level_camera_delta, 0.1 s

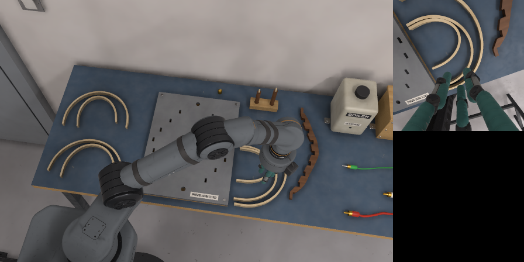R 228 1276 508, -5 100 0, 98 5 17, 28. Base. Camera 1400, 0 88 47, 100 0 0

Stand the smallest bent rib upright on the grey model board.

R505512512499519499500 B500500500
